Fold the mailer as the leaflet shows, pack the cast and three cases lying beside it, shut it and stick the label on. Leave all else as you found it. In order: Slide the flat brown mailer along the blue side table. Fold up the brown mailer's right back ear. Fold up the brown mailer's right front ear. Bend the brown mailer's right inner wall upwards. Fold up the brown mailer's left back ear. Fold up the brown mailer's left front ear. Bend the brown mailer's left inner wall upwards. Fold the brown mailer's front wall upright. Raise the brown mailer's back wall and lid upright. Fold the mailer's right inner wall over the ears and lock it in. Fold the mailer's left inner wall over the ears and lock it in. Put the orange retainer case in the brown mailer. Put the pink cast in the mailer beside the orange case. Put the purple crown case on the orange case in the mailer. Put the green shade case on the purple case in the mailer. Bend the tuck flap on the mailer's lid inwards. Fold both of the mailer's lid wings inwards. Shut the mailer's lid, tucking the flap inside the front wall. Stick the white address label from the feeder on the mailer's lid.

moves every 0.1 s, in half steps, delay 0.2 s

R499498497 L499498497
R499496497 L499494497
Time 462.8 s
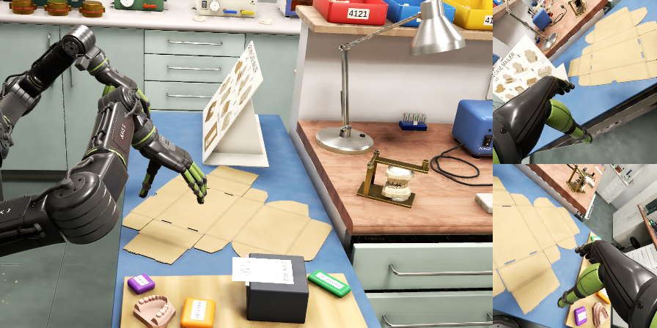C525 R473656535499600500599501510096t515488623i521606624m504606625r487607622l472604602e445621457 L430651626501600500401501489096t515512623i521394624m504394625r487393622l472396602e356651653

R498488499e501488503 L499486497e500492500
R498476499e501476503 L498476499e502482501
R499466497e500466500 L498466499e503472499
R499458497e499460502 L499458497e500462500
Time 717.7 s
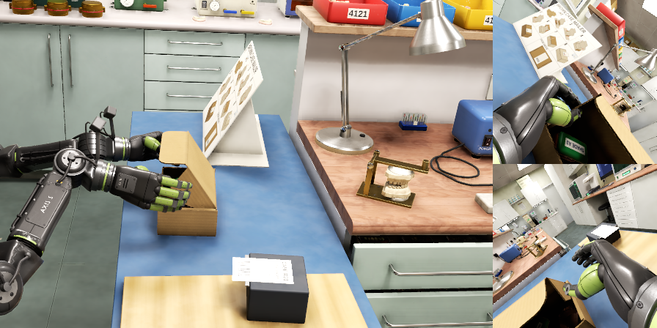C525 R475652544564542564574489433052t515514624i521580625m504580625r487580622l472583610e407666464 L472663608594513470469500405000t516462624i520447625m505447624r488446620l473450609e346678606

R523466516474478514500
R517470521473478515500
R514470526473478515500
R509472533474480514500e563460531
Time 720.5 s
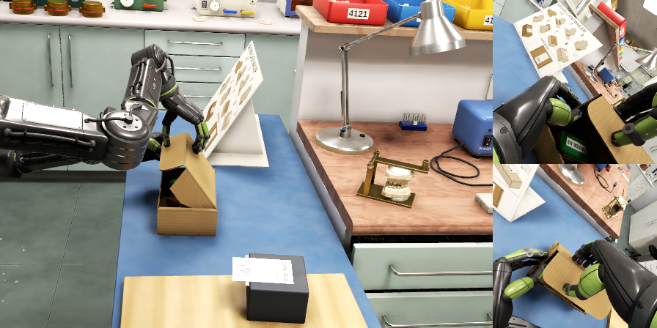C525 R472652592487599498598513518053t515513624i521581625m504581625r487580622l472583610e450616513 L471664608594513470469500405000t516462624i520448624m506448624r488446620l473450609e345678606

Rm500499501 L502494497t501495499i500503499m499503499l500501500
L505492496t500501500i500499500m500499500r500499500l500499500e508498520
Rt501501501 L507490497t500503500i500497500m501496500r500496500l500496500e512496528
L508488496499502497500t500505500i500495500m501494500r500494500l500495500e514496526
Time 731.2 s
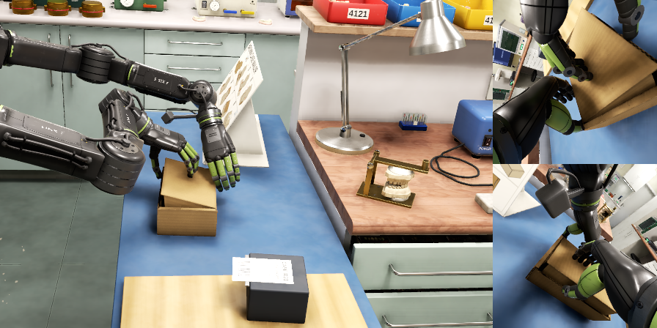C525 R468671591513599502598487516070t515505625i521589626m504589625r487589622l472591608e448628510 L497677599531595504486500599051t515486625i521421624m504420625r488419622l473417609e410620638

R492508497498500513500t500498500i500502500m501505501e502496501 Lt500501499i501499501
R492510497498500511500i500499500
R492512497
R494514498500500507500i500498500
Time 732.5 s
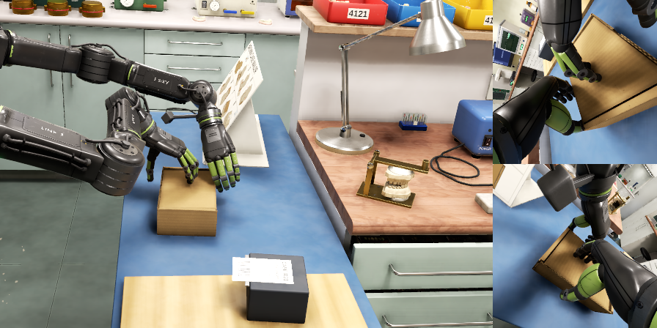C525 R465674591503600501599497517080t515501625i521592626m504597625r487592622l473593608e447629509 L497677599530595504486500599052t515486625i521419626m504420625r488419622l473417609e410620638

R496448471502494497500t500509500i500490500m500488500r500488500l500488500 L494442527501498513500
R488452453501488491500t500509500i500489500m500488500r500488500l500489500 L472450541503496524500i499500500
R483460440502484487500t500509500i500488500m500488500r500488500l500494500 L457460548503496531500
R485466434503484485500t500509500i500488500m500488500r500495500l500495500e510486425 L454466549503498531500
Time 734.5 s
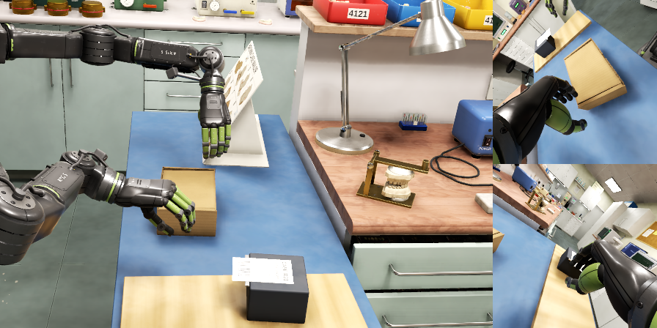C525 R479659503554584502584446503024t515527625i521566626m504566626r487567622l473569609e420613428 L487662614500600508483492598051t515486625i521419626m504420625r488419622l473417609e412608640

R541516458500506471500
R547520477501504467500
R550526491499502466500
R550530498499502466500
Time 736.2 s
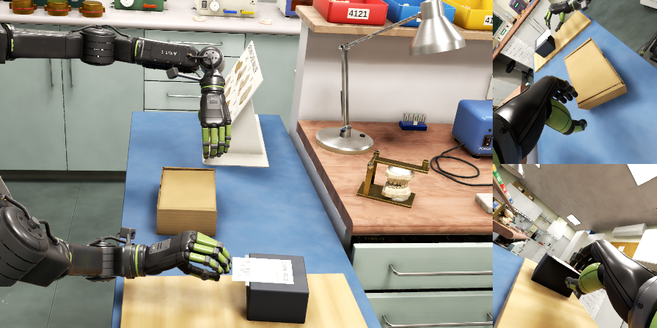C525 R499671493586550499550414499024t515527625i521566626m504566626r487567622l473569609e423625435 L487662615500600508483492598051t515486625i521419626m504420625r488419622l473417609e412608640

hold
R512496501
R526496501
R535496502
R532498500
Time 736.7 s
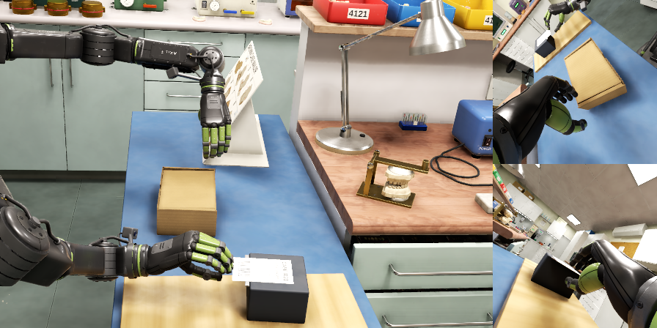C525 R502671493587550499550413499024t515527625i521566626m504566626r487567622l473569609e424625435 L487661615501600508483492598051t515486625i521419626m504420625r488419622l473417609e412608639

R519498501
R504496501
hold
hold
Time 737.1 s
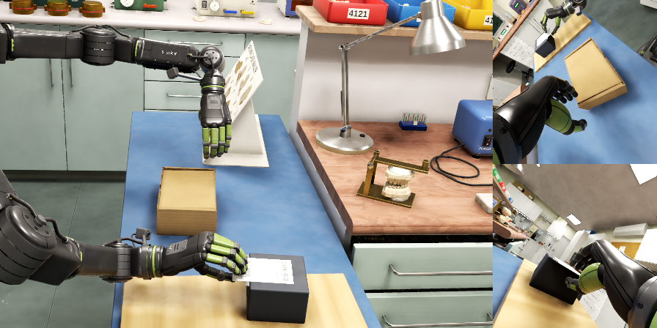C525 R507671493586550499550414499024t515527625i521566626m504566626r487567622l473569609e425626437 L487662615500600508483492598051t515486625i521419626m504420625r488419622l473417609e412608640

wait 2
Rt500506500i500493500m500494500r500494500l500495500
hold
Rt500506500i500493500m500494500r500494500l500495500
Rt500506500i500493500m500494500r500494500l500495500
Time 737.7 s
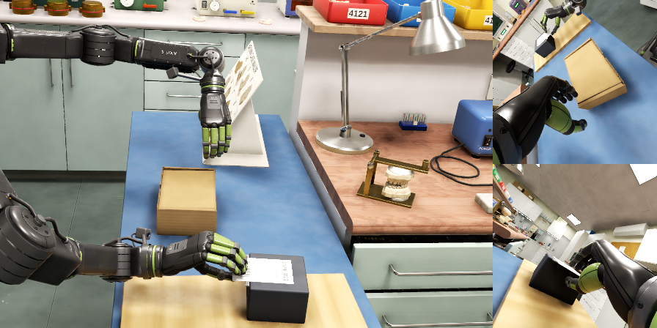C525 R507671493586550499550414499016t515531625i521561626m504562626r487563622l473565609e425626437 L487662615500600508483492598051t515486625i521419626m504420625r488419622l473417609e412608640

Rt500505500i500493500m500494500r500494500l500495500
Rt500506499i500494499m500494499r500494500l500495500
Rt500506500i500498499m500499500r500494500l500495500
Rt500505500m500500499r500495500l500495500
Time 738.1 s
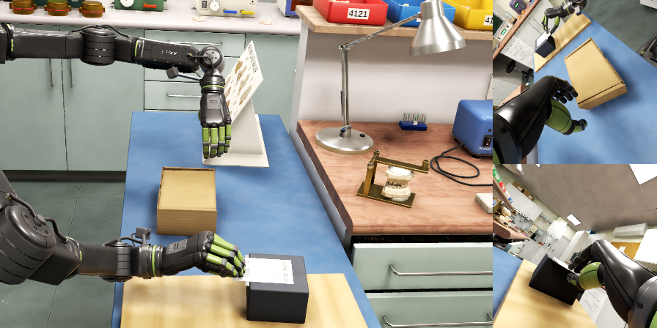C525 R507671493587550499550413499004t515537625i521555627m504556626r487556622l473559609e425626437 L487661615501600508483492598051t515486625i521419626m504420625r488419622l473417609e412608640

Rt500505500l500495500
Rt500506497i499493498m501496498r501497499l500494500
Rt501513495i499489497m501494499r501495498
Rt502518492i499487495m501493498
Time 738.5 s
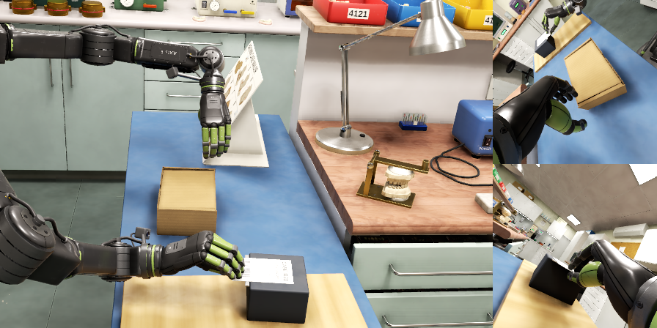C525 R506671493587550499550413499002t515539625i521556626m504556625r487554623l472553609e425626436 L487661615501600508483492598051t515486625i521419626m504420625r488419622l473417609e412608639

Ri499489496m500495498
Rm500495498r501496498
Rt501515494r501495498
Ri500489496
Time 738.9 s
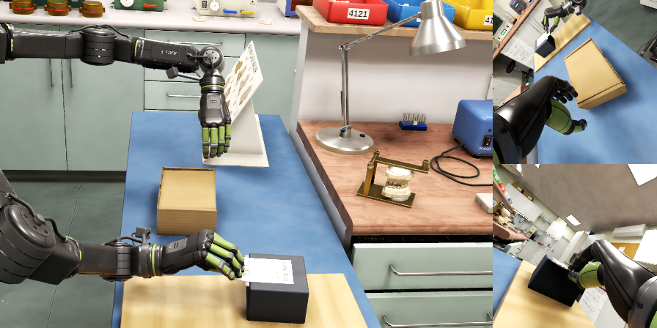C525 R507671493587549499549413500000t515541624i521554626m504555625r487552622l473550609e425626437 L487661615501600508483492598051t515486625i521419626m504420625r488419622l473417609e412608639

Rr501496498
hold
R497498501
R494490501
R492474502
R489456502
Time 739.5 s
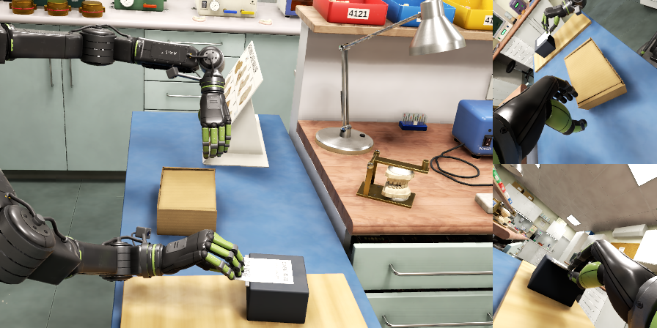C525 R507670493587550499550413500000t516541624i522553626m504554625r488552622l473550609e425625436 L487662615500600508483492598051t515486625i521419626m504420625r488419622l473417609e412608639

R483438503
R483426508
R480432525e503476495
R475444551499498497500t502512495m500495497r500501500 L497500501
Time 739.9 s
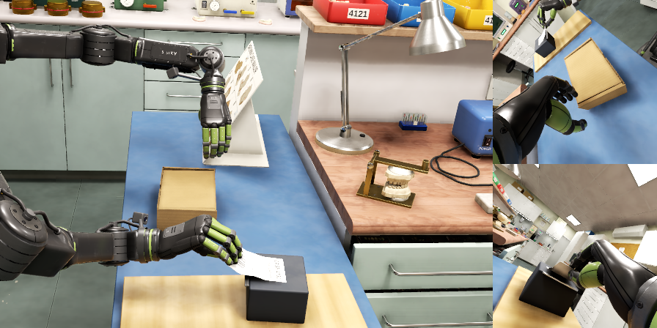C525 R504657494586550499550413499000t515543623i522553626m504554626r488549620l473550609e423620432 L487661615501600508483492598051t515486625i521419626m504420625r488419622l473417609e412608640

R466458574
R459470591501498496500
R455472600501498496500e547534559
R453474604501498496500e549536570
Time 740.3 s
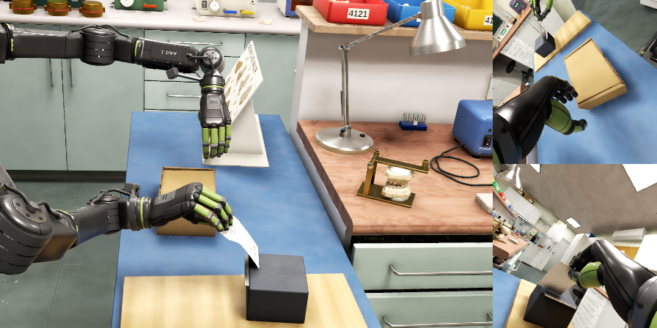C525 R498649507587549500549413500000t515543623i522553626m504554625r488550620l473550609e427622437 L487662614500600508483492598051t515486625i521419626m504420625r488419622l473417609e412608639

R453480604501496496500e546540578
R454488599e540542583
R454496602499498497500e537544591
R455506600499498494500e521556597
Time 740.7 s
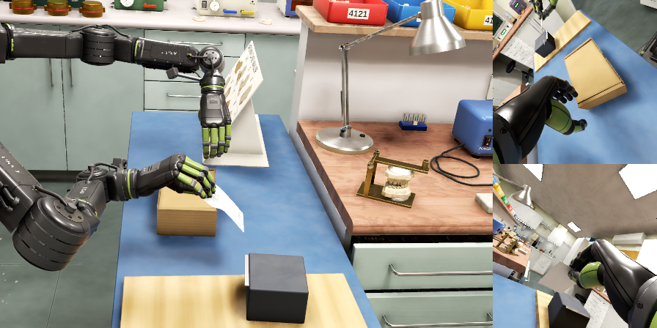C525 R488646529589546502546411500000t515543623i522553626m504554625r488550620l473550609e437630453 L487662615500600508483492598051t515486625i521419626m504420625r488419622l473417609e412608640

R455518600499496494500e496578594
R455526598e472590587
R456530596499498497500e462584590
R456532596501498496500e457574592
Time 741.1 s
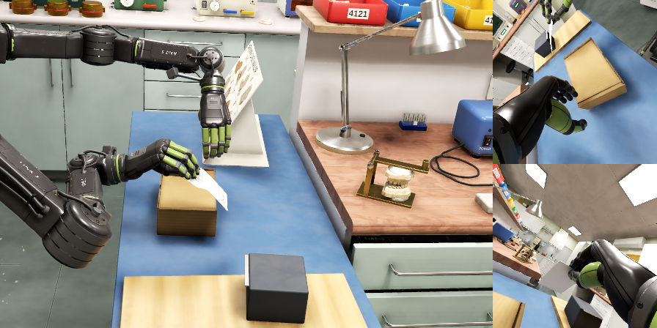C525 R478650553590544503544410502000t515543623i522553626m504554625r488550620l473550609e437646473 L487662615500600508483492598051t515486625i521419626m504420625r488419622l473417609e412608640

R458536597501496496500
R458536597501496496500
R465526576t502511496i498489495
R482510536
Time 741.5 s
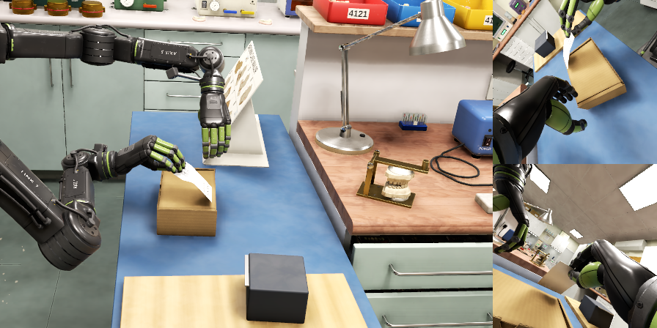C525 R470657572591541505541409502000t515543623i522553626m504554625r488550620l473550609e429658493 L487662615501600508483492598051t515486625i521419626m504420625r488419622l473417609e412608640

R494502505
R499498494
hold
hold
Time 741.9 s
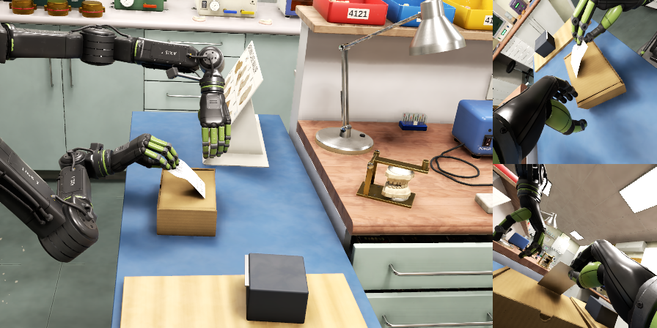C525 R468658577591541505541409502000t515542623i520553625m504554625r488550620l473550609e427659498 L487662615501600508483492598051t515486625i521419626m504420625r488419622l473417609e412608640

hold
R501498496
hold
hold
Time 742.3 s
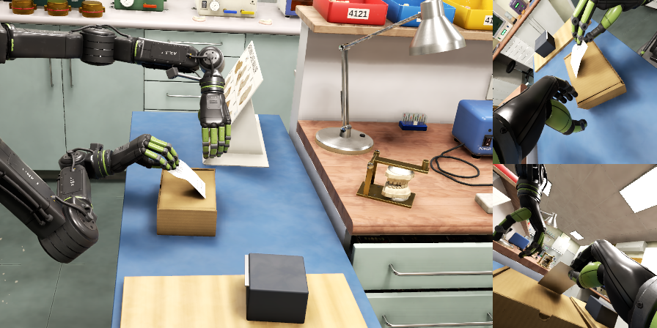C525 R468658576591541505541409503000t515542623i520553625m504554625r488550620l473550609e427659498 L487662615501600508483492598051t515486625i521419626m504420625r488419622l473417609e412608640

hold
R503494499
R507490500500502500500
R514492500
R519496501 L497498493
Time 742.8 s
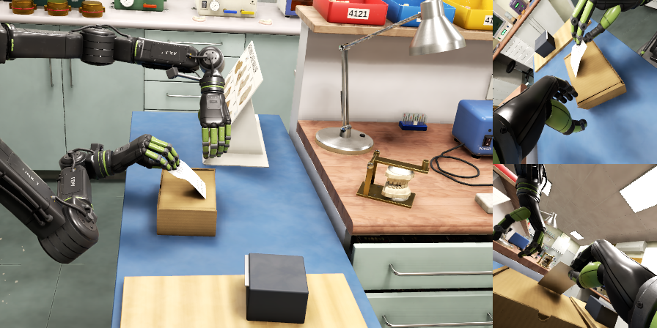C525 R469657576591541505541409502000t515542623i520553625m504554625r488550620l473550609e427659498 L487662615501600508483492598051t515486625i521419626m504420625r488419622l473417609e412608640

R514500500 L496498473
R504504498 L496498453
R492512497 L495496448
R485520497e495506504 L495496451
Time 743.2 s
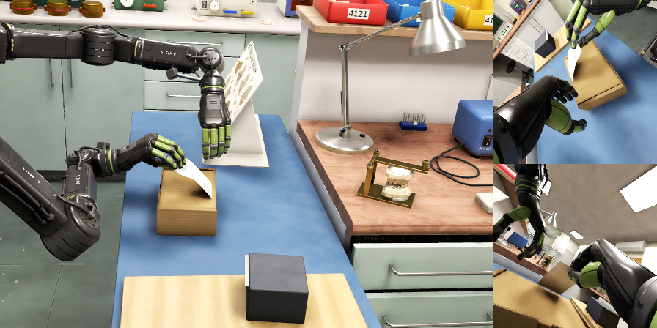C525 R472658577591541504541409502000t515542623i520553625m504554625r488550620l473550609e428658498 L487662611500600508484492598051t515486625i521419626m504420625r488419622l473417609e412608639

R482528498e492508504 L497496452
R482530498e488510504 L497498452
R482532498e485510504 L496498449
R485528497 L496498449
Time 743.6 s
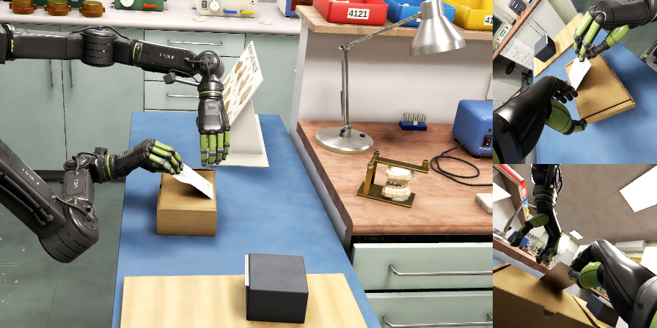C525 R469664577591541504541409502000t515542623i520553625m504554625r488550620l473550609e426660498 L486662600500600508484492598051t515486625i521419626m504420625r488419622l473417609e413609638

R488522497 L495500443
R492512497 L496508442
R496504499 L497520459
L497530483
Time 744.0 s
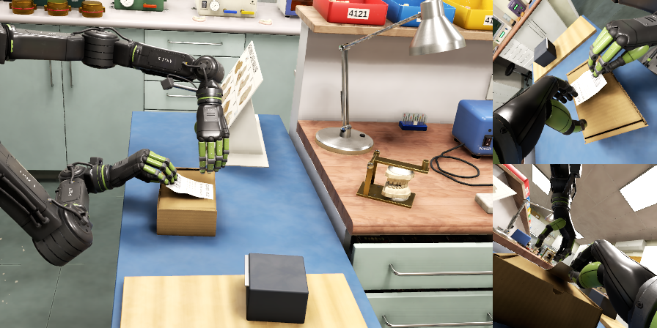C525 R467669576591541504541409502000t515542623i520553625m504554625r488550620l473550609e424662498 L486662590501600508483492598051t515486625i521419626m504420625r488419622l473417609e415609634

L497536498
L497536501
L498520499
L497506498
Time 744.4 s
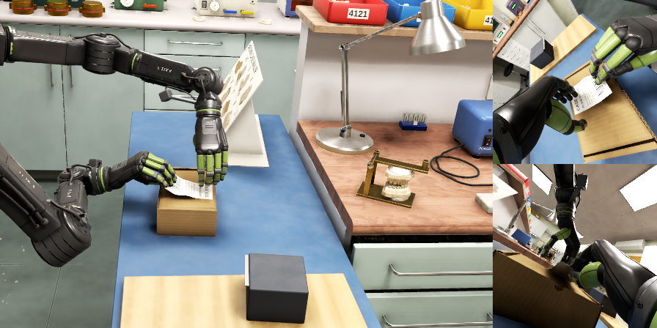C525 R467669576591541504541409502000t515542623i520553625m504554625r488550620l473550609e424662498 L486670586500600508483492598051t515486625i521419626m504420625r488419622l473417609e415613632

hold
L497500501500500500500
hold
L497504501
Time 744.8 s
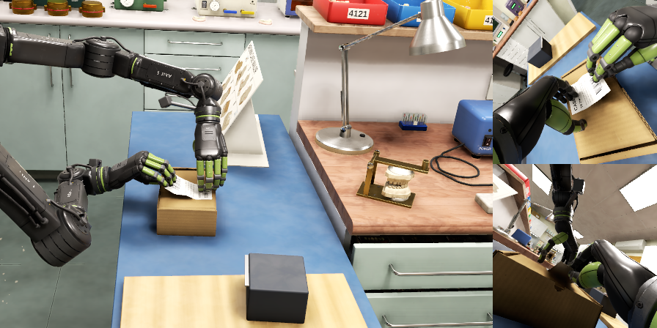C525 R467669576591541504541409502000t515542623i520553625m504554625r488550620l473550609e424662498 L486671586501600508483493598051t515486625i521420626m504420625r488419622l473417609e415613632

L497508501
L497510501i501499500
L497512501
hold
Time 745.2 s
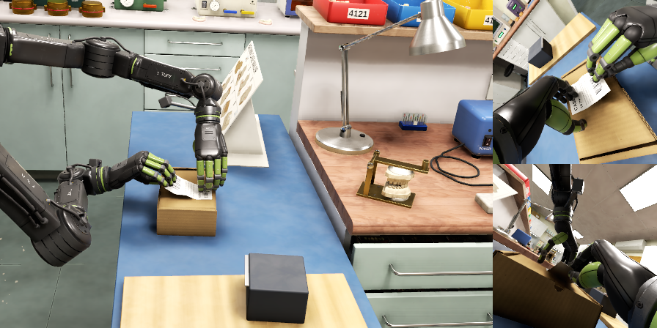C525 R467669576591541504541409502000t515542623i520552625m504554625r488550620l473550609e424662498 L486671586501600506483494598051t515486625i521421625m504420625r488419622l473417609e415614632

Lm499499501
L496512502
L496514502i500498500
Lm499498501
Li500497500
hold
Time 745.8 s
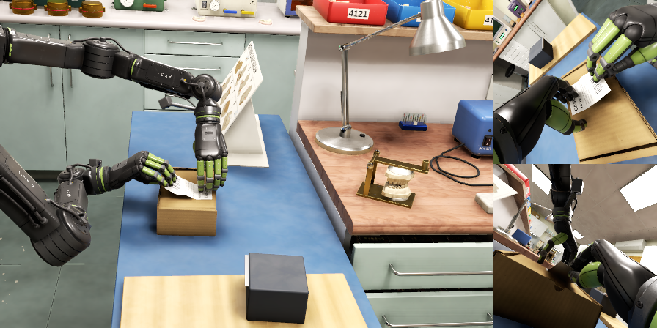C525 R467669576591541504541409502000t515542623i520552625m504554625r488550620l473550609e424662498 L486671586501600506483495598050t515486625i521421625m504421625r488419622l473417609e415614632

Li500497501
Rt501508498i500491497m500497499 Lm500497502
R499496497t500503499i500497499m500499499 Li500496501
R501496498t500499500i500501500m500501500r500501500l500501500
Rt500497500i499503500m500503500r500504500l500504500
R503498499t500495500i500505500m500505500r500506500l500505500 Lm500497501
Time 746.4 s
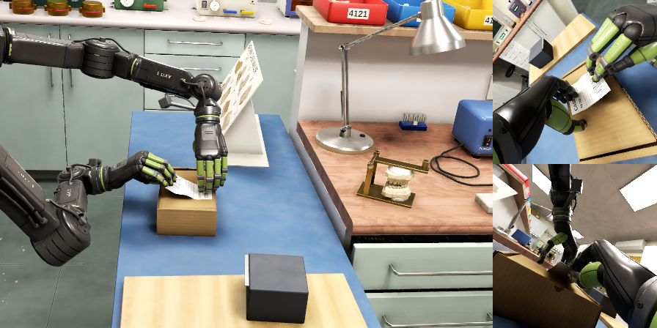C525 R467669576591541504541409502000t515541624i521554626m504555625r488550620l473551609e424662498 L486671586501600506483495598051t515486625i521421625m504420625r488419622l473417609e415614632

R503496499t500490500i500509499m500507500r500509501l499513500
R503496499t500489500r499509501l500510500
R501496498t500490500i500504500l499508500 Li500496500m500496501
Rt501493501l500503500
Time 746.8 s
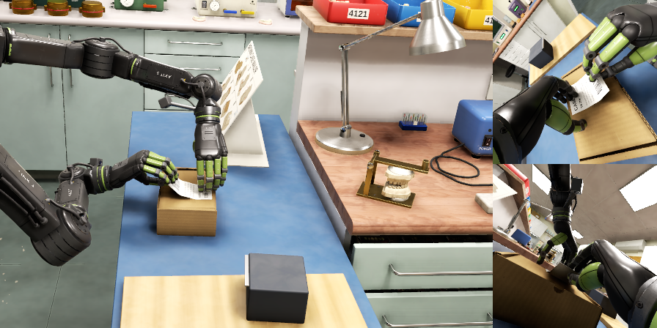C525 R467668576591541504541409502013t515533624i520561625m504561625r488559621l472561609e424662498 L486671586501600506483495598051t515486625i521420625m504420625r488419622l473417609e415614632

R494498498t500495501r500502500
R484498499t500498501i501500500e486512503 L496514499m499497502
R478500500e477516501 Li500496501
R477498501t500504500e477516501
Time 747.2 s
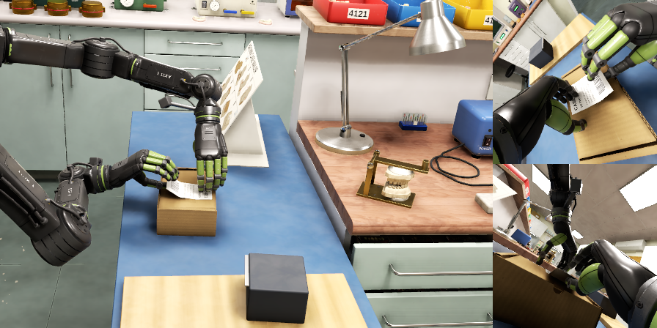C525 R466668576591541504541409502022t515525625i521562625m504562625r487563621l472564609e423662498 L486671586501600506483495598051t515486625i521420625m504420625r488419622l473417609e415614632

R478496500t500505500 Lm500496502
R481500499t500505500
R488500499 Li500495500
hold
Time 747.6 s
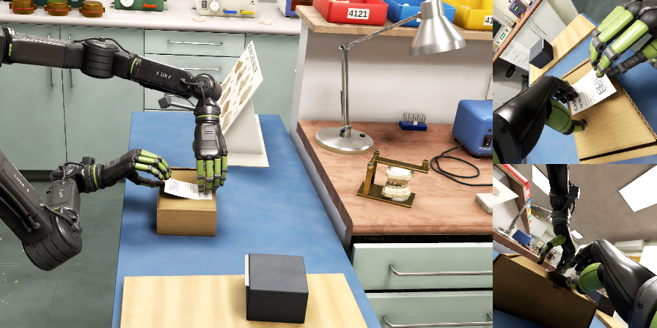C525 R462668577591541504541409502018t515530625i521562625m504562625r488563621l472564609e419665498 L486671586501600506483495598051t515486625i521420626m504420625r488419622l473417609e415614632

Li500495500
Lm500496501
R499496494 L497512501
R492486483e491506484 L494500501
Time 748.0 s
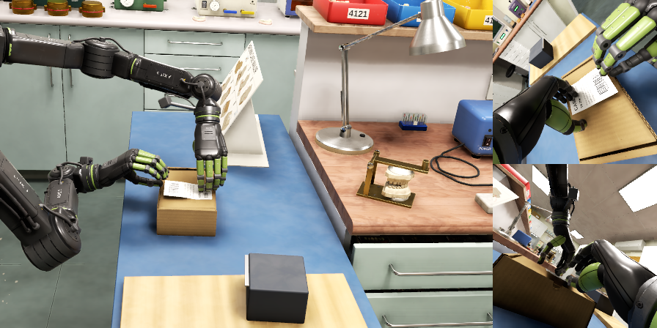C525 R461668577591541504541409502016t515531625i521562625m504562625r488563621l472564609e419665499 L486671586502600506483495598051t515486625i521420626m504420625r488419622l473417609e415614632

R487476469e483512471 L493486500
R481470460e486510464 L481480499i500499500m500497501
R479468456501502498500e483510461 L470478498i500503500m500501500
R477466455e478512461 L458486498i500504500m500503499
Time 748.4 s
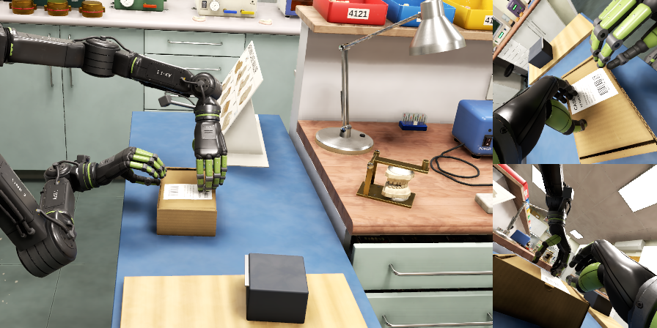C525 R459664572591541505541409502016t515531625i521562625m504562625r488563621l472564609e417667493 L485669586501600507483493598055t515486625i521416626m504416626r488419622l473417609e414613634

R479468459e484506463 L455496498
R486478471 L467508499
R495488487 L484518499
R498496496 L496526499
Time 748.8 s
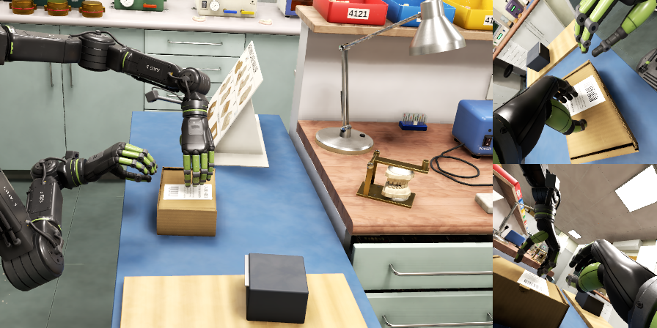C525 R455658563591541504541409502016t515531625i521562625m504562625r488563621l472564609e414668486 L476669586501600508483493598052t515486625i521419626m504419625r488419622l473417609e410612642

L498526499
L498516499
hold
hold
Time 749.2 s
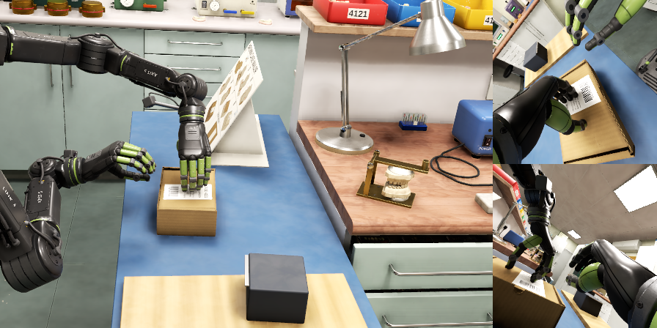C525 R455657563591541504540409502016t515531625i521562625m504562625r488563621l472564609e414668485 L476671586501600506483494598050t515486625i521421625m504421625r488419622l473417609e410614641

Li500498500
hold
Li499497500m500498501
L496510502
L496492502m500497502
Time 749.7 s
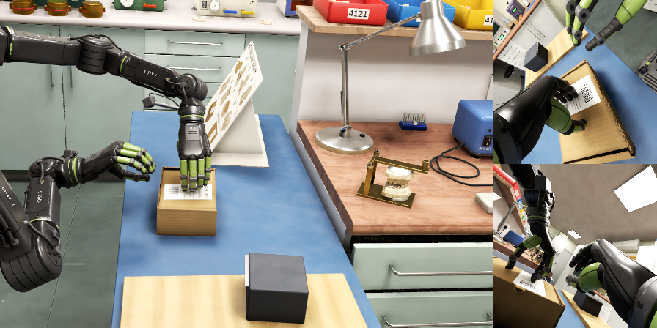C525 R455658563591541504541409502016t515531625i521562625m504562625r488563621l472564609e414668486 L476671586501600506483494598050t515486625i521421625m504421625r488419622l473417609e410615641

L489474502i500496501
L467472499i500499500m500499500
L445484496i500501500m500501499
L449504497i500502500
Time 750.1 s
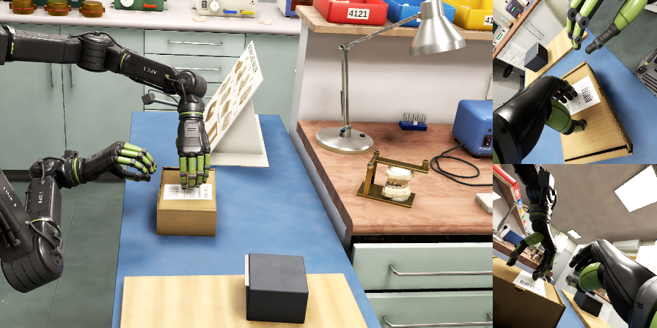C525 R455658563591541504541409501016t515531625i521562625m504562625r488563621l472564609e414668486 L474668586501600507483493598053t515486625i521418626m504418626r488419622l473417609e408612644

L471516497
L487526498
L497526498
L498518499
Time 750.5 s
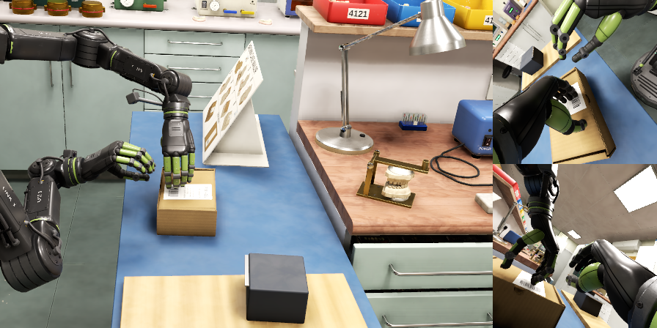C525 R455658563591541504541409502016t515531625i521562625m504562625r488563621l472564609e414668485 L467672585501600507483493598051t515486625i521420625m504420625r488419622l473417609e405614648

Li500499500
hold
hold
L499470502i500498501
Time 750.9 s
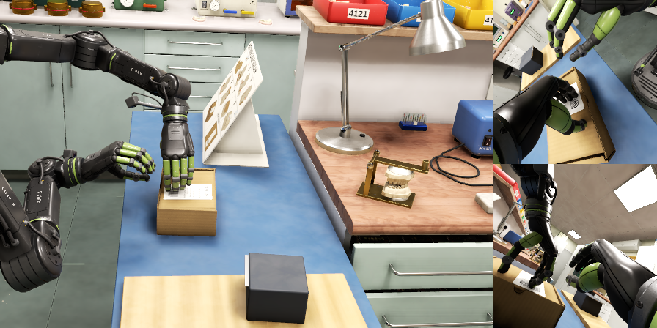C525 R455658563591541504541409502016t515531625i521562625m504562625r488563621l472564609e414668485 L467672585501600506483494598050t515486625i521421625m504421625r488419622l473417609e404614648

L502432508m500498501
L514420529
L522444556
L531468579
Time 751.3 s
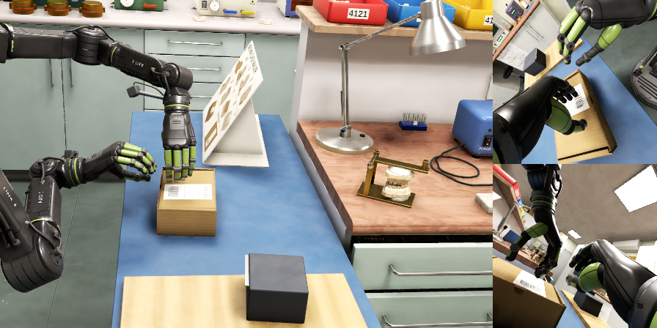C525 R455658563591541504541409501016t515531625i521562625m504562625r488563621l472564609e414668486 L468662588501600507483493598052t515486625i521419626m504419626r488419622l473417609e404609650

R498498499 L539478592m500501500
L541486596
L541486596
L539486595
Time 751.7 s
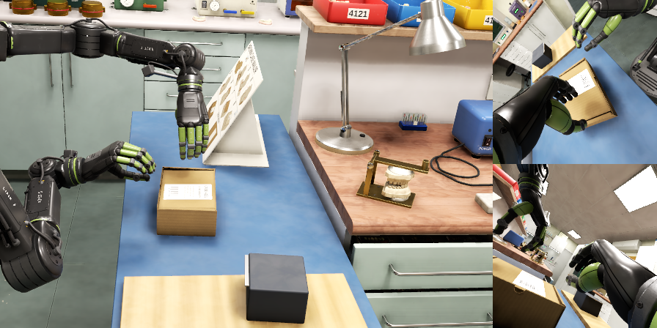C525 R455658563591541504541409502016t515531625i521562625m504562625r488563621l472564609e414668485 L477656610500600507483493598052t515486625i521419626m504420626r488419622l473417609e404607650

L538486586
L521490554
L506494516
hold
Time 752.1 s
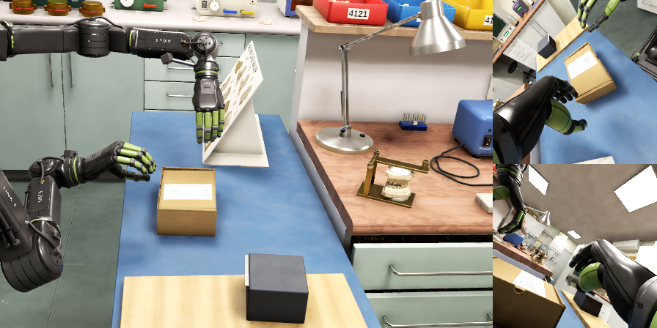C525 R455658563591541504541409502016t515531625i521562625m504562625r488563621l472564609e414668485 L483654625500600507484493598052t515486625i521419626m504420626r488419622l473417609e408605646

hold
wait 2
L499498497
hold
L498498496
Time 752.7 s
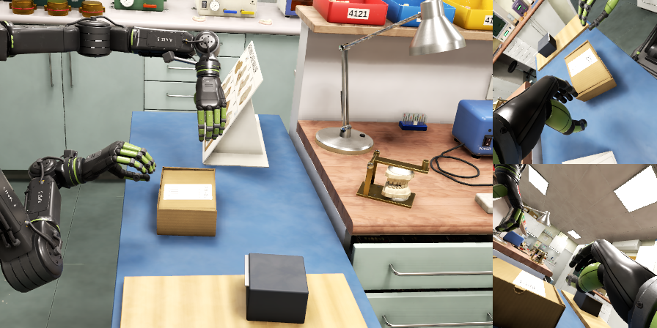C525 R455658563591541504541409502016t515531625i521562625m504562625r488563621l472564609e414668485 L483654625501600507483493598052t515486625i521419626m504420626r488419622l473417609e408605645

hold
hold
R494494488t500495500i500506500m500506500r500505500l500506500
R490488479t500484500i500516500m500515500r500511500l499516500
R489486473m500515500r500512500l500513500
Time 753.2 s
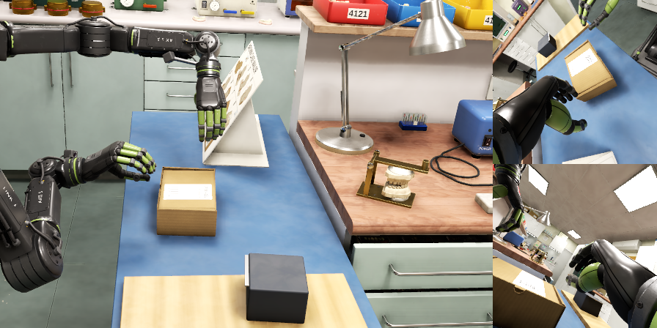C525 R455658563591541504541409502016t515531625i521562625m504562625r488563621l472565609e414668485 L483654625501600508483493598052t515486625i521419626m504420626r488419622l473417609e409605645

R492488473r500511500l500510500e488504475
R491488474e481506475
R491486474e483504476
R489486473
